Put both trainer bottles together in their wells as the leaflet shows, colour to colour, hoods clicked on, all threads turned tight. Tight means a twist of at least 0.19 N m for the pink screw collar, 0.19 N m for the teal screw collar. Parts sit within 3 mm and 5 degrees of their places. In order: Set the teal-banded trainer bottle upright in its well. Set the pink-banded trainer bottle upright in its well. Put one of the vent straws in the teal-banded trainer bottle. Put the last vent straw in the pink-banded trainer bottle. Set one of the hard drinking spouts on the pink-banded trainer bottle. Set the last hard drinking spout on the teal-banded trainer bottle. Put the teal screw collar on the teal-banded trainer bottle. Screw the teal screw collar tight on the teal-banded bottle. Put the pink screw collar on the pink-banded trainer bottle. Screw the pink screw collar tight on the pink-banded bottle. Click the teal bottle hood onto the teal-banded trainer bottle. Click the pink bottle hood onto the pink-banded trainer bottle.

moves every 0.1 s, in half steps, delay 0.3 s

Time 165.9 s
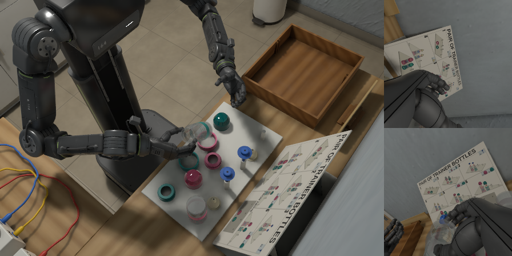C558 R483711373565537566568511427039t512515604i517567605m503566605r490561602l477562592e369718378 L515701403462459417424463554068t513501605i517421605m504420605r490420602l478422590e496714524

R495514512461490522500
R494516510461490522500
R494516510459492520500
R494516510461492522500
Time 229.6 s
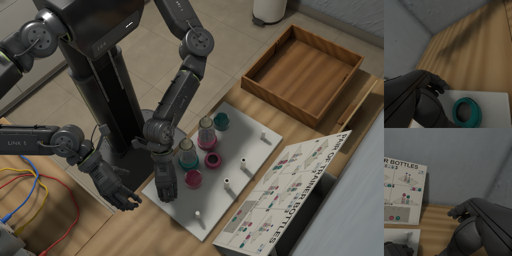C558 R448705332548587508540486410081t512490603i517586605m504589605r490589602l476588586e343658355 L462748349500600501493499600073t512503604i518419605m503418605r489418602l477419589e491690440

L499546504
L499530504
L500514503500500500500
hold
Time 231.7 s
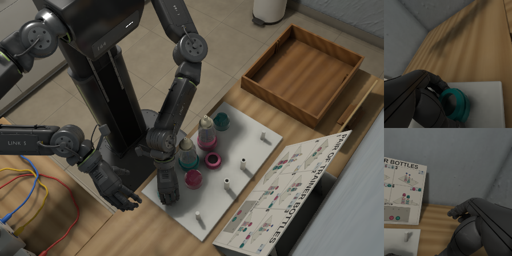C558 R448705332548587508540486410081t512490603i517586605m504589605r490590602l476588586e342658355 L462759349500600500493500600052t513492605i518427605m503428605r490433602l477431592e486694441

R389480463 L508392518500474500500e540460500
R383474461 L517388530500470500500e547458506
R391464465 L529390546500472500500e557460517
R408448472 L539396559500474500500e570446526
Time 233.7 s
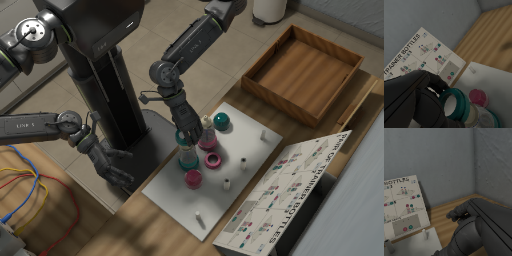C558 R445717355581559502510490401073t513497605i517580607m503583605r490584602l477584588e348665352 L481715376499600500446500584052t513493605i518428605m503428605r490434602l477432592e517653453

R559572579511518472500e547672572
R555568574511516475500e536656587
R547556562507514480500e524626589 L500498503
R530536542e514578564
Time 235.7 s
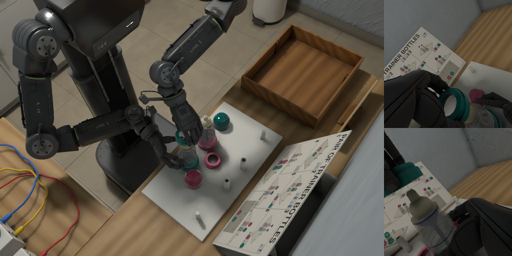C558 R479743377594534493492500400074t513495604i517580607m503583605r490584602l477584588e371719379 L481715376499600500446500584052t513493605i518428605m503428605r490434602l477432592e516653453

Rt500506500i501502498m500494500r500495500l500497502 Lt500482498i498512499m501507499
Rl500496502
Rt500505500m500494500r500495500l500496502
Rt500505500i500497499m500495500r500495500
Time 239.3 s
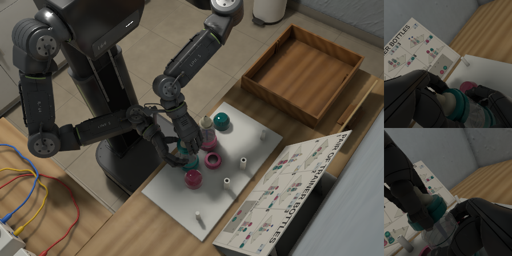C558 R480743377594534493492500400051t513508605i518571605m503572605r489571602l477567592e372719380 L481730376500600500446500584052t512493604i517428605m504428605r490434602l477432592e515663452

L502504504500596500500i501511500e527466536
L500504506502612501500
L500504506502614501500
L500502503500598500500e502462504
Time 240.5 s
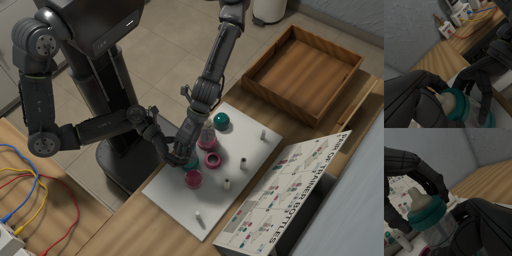C558 R480743377594534492492500400051t513508605i518571605m504572605r490571602l477567592e372719380 L481730376501600500577499563052t513492604i518427605m504428605r490434602l477432592e519662458

L499502504500578503500t500487499i499510500m500506500
L500502503500546500500t501496500i500503500m500502500
L500500503500518500500t501501500i500499500m501500500l500499500
L500500503501500498500t501501500m500499500r500498500l500498500
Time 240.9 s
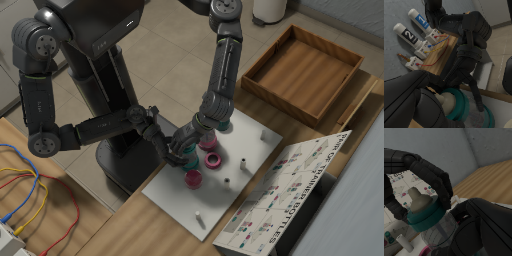C558 R480743377594534493492500400051t513508605i518571605m504572605r490571602l477567592e372720380 L481730377499600500599501513053t512492604i518427605m504427605r490434602l477432592e512669449

L500500506500490500500t500502500i500498500m500498500r500497500l500497500
L499498504500478500500t500502500i500498500m500498500r500496500l500497500
L499496504498462499500t500507500i500495500m500495500r500493500l500493499
L500496503498434499500t500508500i500493500m500492500r500487500l500489497e540478545
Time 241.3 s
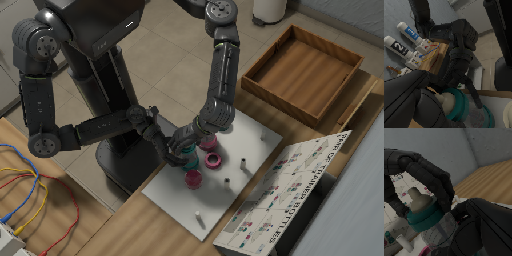C558 R480743377594534493492500400051t513508605i518571605m504572605r490571602l477567592e372720380 L481730377500600500599500512057t513494604i518424605m504425605r489432602l477430592e510669448

L499498502500410500500i500496500m500494500
L499498502500392500500m500498500
L497498503499390502500e526412525
L496496505497404503500e509406505
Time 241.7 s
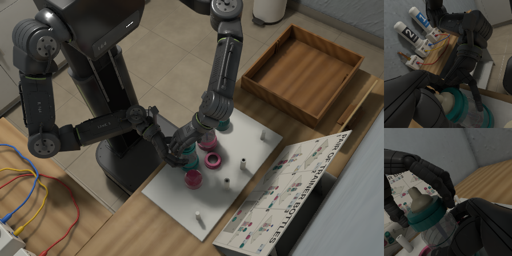C558 R480743377594534493492500400051t513508605i518571605m504572605r490571602l477567592e371720380 L481731377501600501587499550071t513502604i518419605m504418605r489419602l477419589e516666454

L495496503497422503500e497420495
L495496503499436502500e494458492
L496498502500438500500e498490499
L497500503500424500500
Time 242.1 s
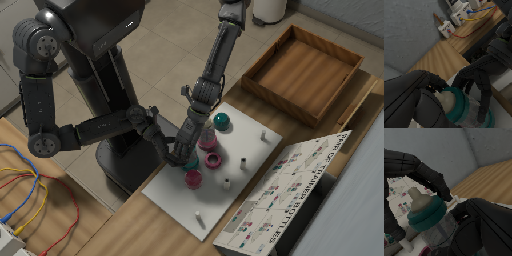C558 R480743377594534493492500400051t512508605i518571605m504572605r490571602l477567592e371719380 L481730377501600500552499586071t513503604i518419605m504419605r489418602l477418589e519652457

L500498500499406502500
L500496497497390500500
L501496496496388499500e481550473
L500496497496400499500
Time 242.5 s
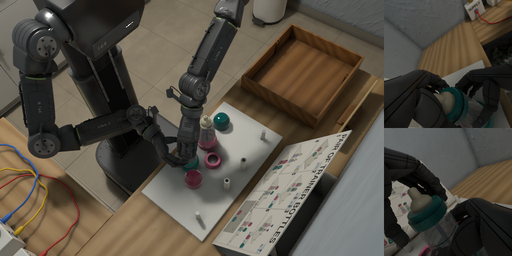C558 R480743377594534493492500400051t512508605i518571605m504572605r490571602l477567592e371720380 L481731377500600502512498599071t513503604i518419605m504419605r489418602l477418589e519653457

L498498499498422499500e472516462
L499498502498452499500
hold
L500500503500492500500
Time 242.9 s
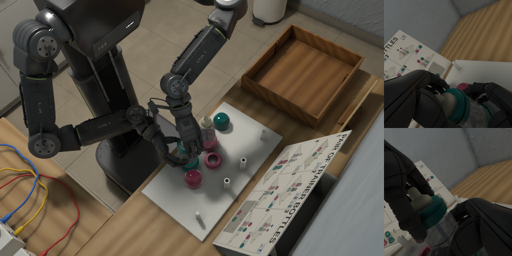C558 R480743376594534493492500400051t512508605i518571605m504572605r490571602l477567592e371720380 L481730376499600500451500587071t513503604i518419605m504419605r489418602l477418589e516660453

Lt500497500i500503500m500503500r500503500l500510503
Lt500495500i500505500m500505500r500505500l500512503
Lt500495500i500505500m500505500r500505500l500511502
Lt500495500i500505500m500505500r500505500l500506500
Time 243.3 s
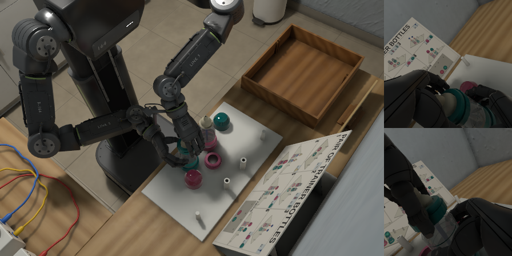C558 R480743376594534493492500400051t512508605i518571605m504572605r490571602l477567592e371719380 L481730376500600500445500584068t513501604i518421605m504420605r489420602l477423591e515660451

Lt500495500i500505500m500505500r500505500l500505500
Lt500495500i500505500m500505500r500505500l500505500
Lt499500500i500505500m500505500r500505500l500506500
Li499500500m500505500r500505500l500505500
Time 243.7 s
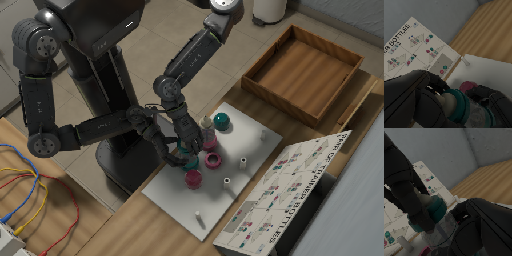C558 R480743376594534493492500400051t512508605i518571605m504572605r490571602l477567592e371720380 L481730376500600500445500584058t513496604i518426605m504426605r490425602l477432592e515660451

Lt500495500i500502500m500501500r500505500l500496500
Lt501486500i500505500m500501500
Rt503541487 Lt501479499i500509500m500502500
Lt501480498i499510499m500505499
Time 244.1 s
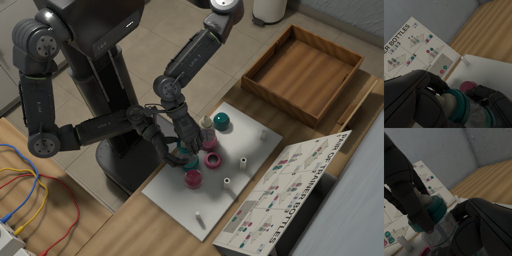C558 R480743377594534493492500400051t512508605i518571605m504572605r490571602l477567592e371720380 L481730376500600500445500584056t512497604i518428605m504429605r490431602l477437592e515660451

L500498503500504500500t501481498i499511499m500506499r500501500
L500498503500520500500e508492509
L500500503500540500500
L500500503500570500500e524476531
L499500504500594500500
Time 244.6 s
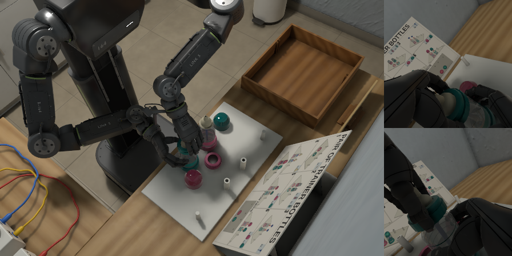C558 R480743376594534493492500400051t513508605i518571605m504572605r490571602l477567592e371719380 L481730376499600500447500585053t512493605i518428605m503428605r490433602l477432592e515660451

L500500506500612500500
L500500506500614500500
L500500503499598502500e500462503
L500498500497578500500e503504505
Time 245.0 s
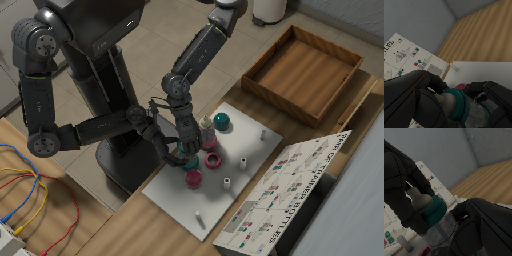C558 R480743377594534493492500400051t513508605i518571605m504572605r490571602l477567592e371719380 L481730376500600501485499599053t513493605i517428605m503428605r490434602l477432592e519655456

L500498500499564502500
L500500503499564502500
L500500503500578500500
L499500504500598500500
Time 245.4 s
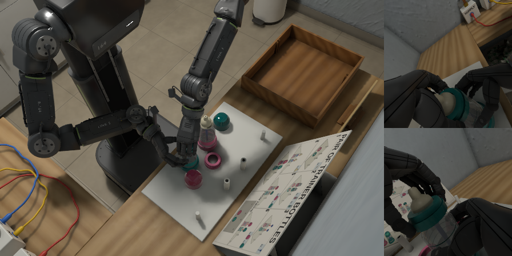C558 R480743377594534493492500400051t513508605i518571605m504572605r490571602l477567592e371720380 L481730376501600500544499590053t513493605i517427605m503428605r490434602l477432592e519653457

L499500504500612500500t499483498i500513499m500507499
L499500504500616503500e450554447
L499500504499600502500e449524440
L499498504499578502500t499487499i500509500m501505499
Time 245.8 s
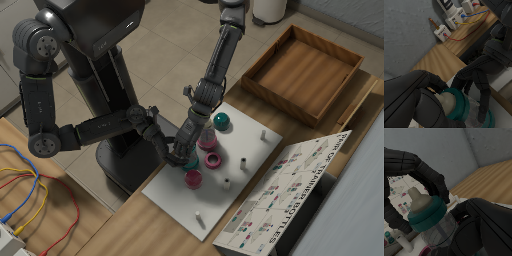C558 R480743377594534493492500400051t513508605i518571605m504572605r490571602l477567592e371720380 L481730377501600501583499556053t513492605i517427605m503428605r490434602l477432592e518666457

Lt500496500i500503500m500502500
Lt501500500i500499500m500499500r500499500
L500498503501498498500t501501500i500498500m500499500r500498500l500498500
L500498503501490498500t501501500i500498500m500498500r500497500l500497500
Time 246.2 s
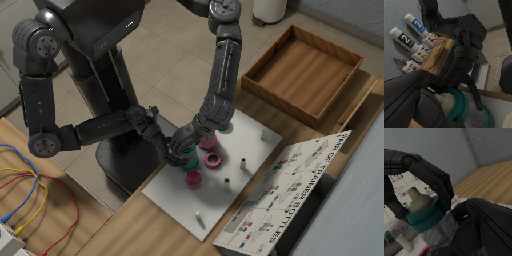C558 R480743377594534493492500400051t513508605i518571605m504572605r490571602l477567592e371720380 L481731377499600500599501510053t512493604i517427605m503427605r490434602l477432592e511670448

L500498503500476500500t501502500i500498500m500498500r500497500l500496500
L497498503498460499500t501506500i500495500m500494500r500493500l500494500e526490528
L499500504498434499500t500508500i500494500m500492500r500487500l500491498
L497500503498410499500m501495500r500489500e545464549
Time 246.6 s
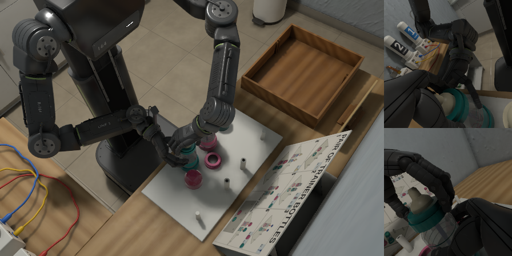C558 R480743376594534493492500400051t513508605i518571605m504572605r490571602l477567592e371720380 L481730377500600501599500512057t513495604i517425605m503425605r489431602l477430592e511670448

L499498502500394500500l500494498
L499498502499390502500
L499496502497404503500
L497496503497422503500e498420496
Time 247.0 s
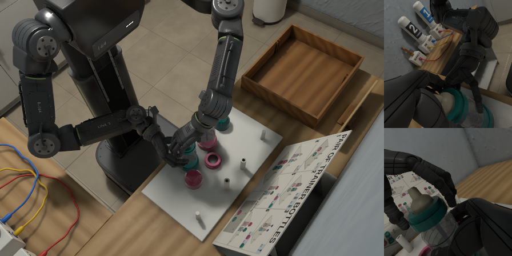C558 R480743376594534493492500400051t513508605i518571605m504572605r490571602l477567592e371720380 L481731377501600501587499550071t513502604i517419605m503419605r489419602l477422591e518664456

L496496505499436502500e495454493
L495498503500438503500e500492500
L496500502500424500500
L500500500499406502500
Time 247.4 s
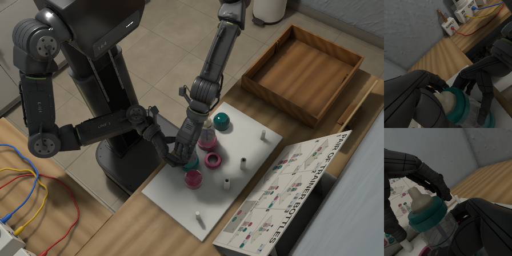C558 R480743377594534493492500400051t513508605i518571605m504572605r490571602l477567592e371720380 L481731377500600500544499590072t513503604i517419605m504419605r489419602l476418589e519651457

L501496498497390500500
L501496496496386499500e483550477
L500496497497400497500
L498498499498422499500e472516462
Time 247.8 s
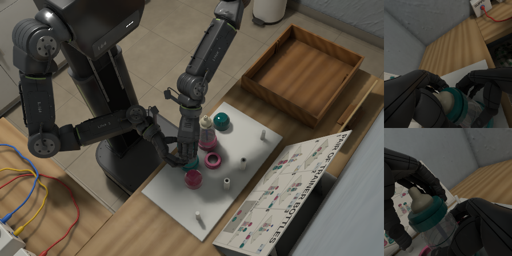C558 R480743377594534493492500400051t513508605i518571605m504572605r490571602l477567592e371720380 L481731377499600501496499600072t513503604i517419605m504419605r489419602l476418589e519657457

L499498502498452499500
hold
hold
Lt500497500i500504500m500503500r500503500
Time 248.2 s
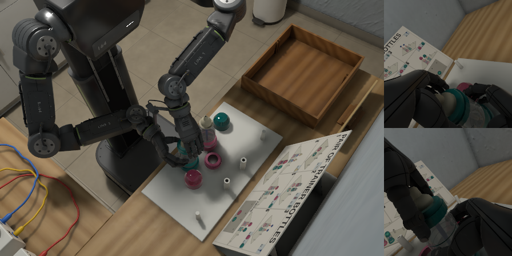C558 R480743376594534493492500400051t513508605i518571605m504572605r490571602l477567592e371719380 L481730376499600500448500586072t513503604i517419605m504419605r489419602l476418589e515661452

L500498503t500495500i500506500m500505500r500505500l500502501
Lt500495500i500506500m500505500
Lt500495500i500506500m500505500r500505500l500502501
Lt500495500i500506500m500505500r500505500l500504501
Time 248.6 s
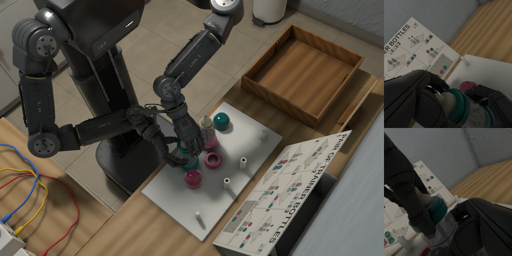C558 R480743377594534493492500400051t513508605i518571605m504572605r490571602l477567592e371719380 L481731376500600500446500584066t513500605i517422605m504421605r489421602l476418589e515662451

Lt500495500i500506500m500505500r500505500l500504502
Lt500495500i500501500m500505500r500505500
Lt499500500m500505500r500505500l500507501
Lt500497500i500502500m500501500r500505500l501509501
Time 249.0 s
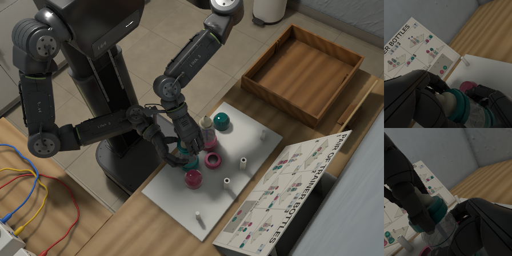C558 R480743377594534493492500400051t513508605i518571605m504572605r490571602l477567592e371719380 L481730376500600500446500584057t513496604i517427605m504426605r489426602l477422590e515661451

Lt500490500i500507500m500502500
Lt501482499i500510500m500503499
Lt501480498i500511500m500505499
L500500503500502500500i500512499m500506499r500501500l500501500
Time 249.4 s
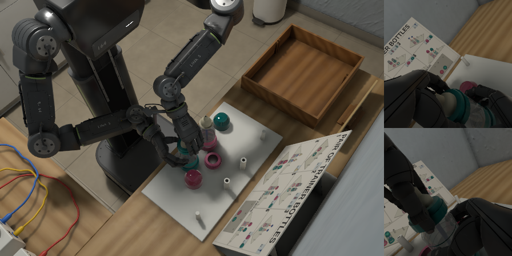C558 R480743377594534493492500400051t513508605i518571605m504572605r490571602l477567592e371719380 L481730376500600500446500584054t513495605i517428605m504428605r490433602l477432592e515661451

L500500503500518500500r500502500e505488504
L500500503500540500500t500482498
L500500503500572500500r500501500
L500500503500590500500
L500498503500572500500
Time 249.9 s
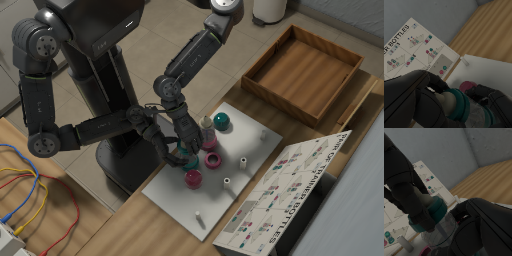C558 R480743376594534493492500400051t513508605i518571605m504572605r490571602l477567592e371720380 L481731376500600500450500587053t514494604i518428605m503428605r490434602l477433592e516660452

L500498503
hold
hold
hold
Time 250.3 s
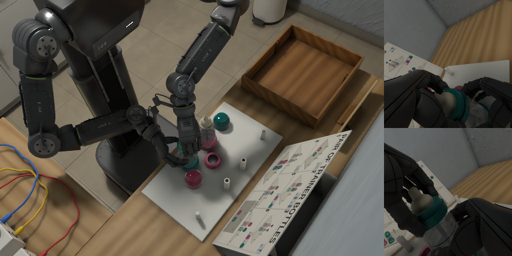C558 R480743377594534493492500400051t513508605i518571605m504572605r490571602l477567592e371720380 L481731376500600500491500600053t514494604i518428605m503428605r490434602l477433592e519657457

hold
hold
L497500503500502500500
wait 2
L500500503
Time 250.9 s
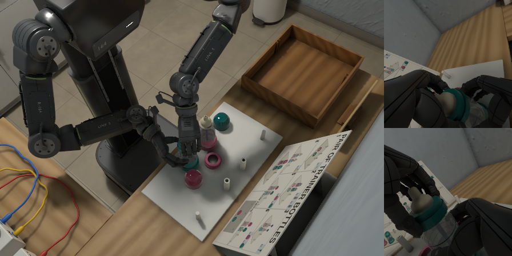C558 R480743377594534493492500400051t513508605i518571605m504572605r490571602l477567592e371720380 L481731376500600500494500600053t513494604i518428605m503428605r490434602l477433592e519657457

hold
hold
Re501498498 L499502504500538500500e498474499
L498502506503574500500e494450492
L500500503500588500500e498468499
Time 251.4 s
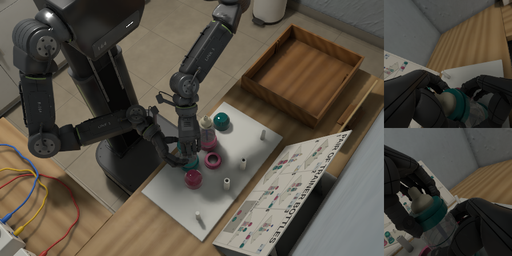C558 R480743377594534493492500400051t513508605i518571605m504572605r490571602l477567592e371720380 L481731376500600500495500600053t514493604i518428605m503428605r490434602l477433592e519657457

L502500501500578500500m501507499r500503500e506508505
L502500501497564500500
L500502503500564500500
L500502503500578500500
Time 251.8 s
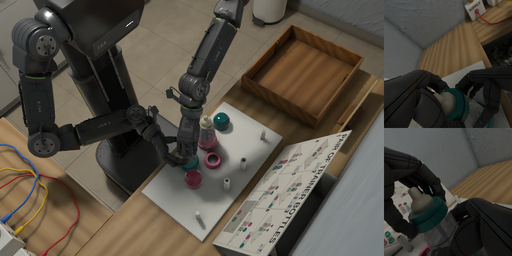C558 R480743377594534493492500400051t513508605i518571605m504572605r490571602l477567592e372719380 L481731377500600501536499593053t513493604i518428605m503428605r489434602l477433592e519652457

L500502503500598500500t499482498i499513499r500501500
L500502506500612503500
L500502506500614503500e452552446
Rt504541487m499487498r500494500 L499500504502600501500
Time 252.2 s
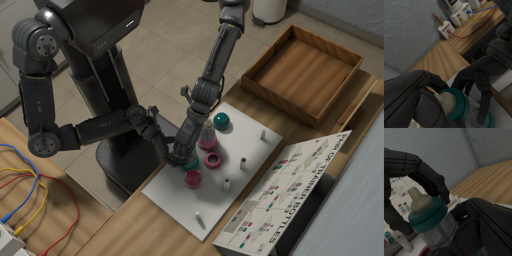C558 R480743377594534493492500400051t513508605i518571605m504572605r490571602l477567592e372719380 L481731376501600500572499569053t514493604i518428605m504428605r489435602l477433592e519663458

L499500504500578500500
L500500503500548500500
hold
hold
